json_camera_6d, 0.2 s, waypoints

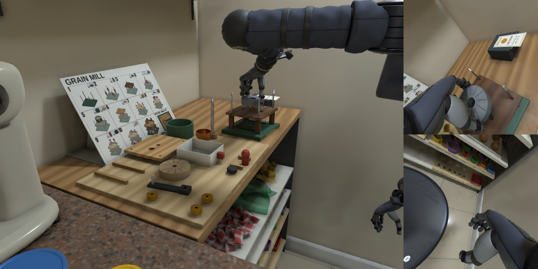R 791 405 1224, 25 97 6, -60 11 79, 60, tips 15 9 125, 21 84 126, 4 85 125, -12 85 122, -28 87 109. L 205 -145 1151, 1 93 36, 51 30 -81, 82, tips 14 1 125, 24 -96 126, 6 -96 125, -10 -43 56, -22 -42 51. Camera 1308, -1 -94 -35
{"right": {"position": [0.791, 0.405, 1.224], "rotation": [-0.759, 0.237, -0.607, -0.600, 0.109, 0.793], "gripper": 0.060, "thumb": [0.015, 0.009, 0.125], "index": [0.021, 0.084, 0.126], "middle": [0.004, 0.085, 0.125], "ring": [-0.012, 0.085, 0.122], "little": [-0.028, 0.087, 0.109]}, "left": {"position": [0.205, -0.145, 1.151], "rotation": [0.860, -0.192, 0.474, 0.511, 0.301, -0.805], "gripper": 0.082, "thumb": [0.014, 0.001, 0.125], "index": [0.024, -0.096, 0.126], "middle": [0.006, -0.096, 0.125], "ring": [-0.010, -0.043, 0.056], "little": [-0.022, -0.042, 0.051]}}

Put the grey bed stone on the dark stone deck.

{"right": {"position": [0.791, 0.405, 1.224], "rotation": [-0.759, 0.237, -0.607, -0.600, 0.109, 0.793], "gripper": 0.060, "thumb": [0.015, 0.009, 0.125], "index": [0.021, 0.084, 0.126], "middle": [0.004, 0.084, 0.125], "ring": [-0.012, 0.085, 0.122], "little": [-0.027, 0.087, 0.109]}, "left": {"position": [0.206, -0.138, 1.153], "rotation": [0.860, -0.192, 0.474, 0.511, 0.301, -0.805], "gripper": 0.067, "thumb": [0.015, -0.040, 0.122], "index": [0.023, -0.077, 0.127], "middle": [0.006, -0.072, 0.123], "ring": [-0.011, -0.043, 0.055], "little": [-0.021, -0.042, 0.051]}}
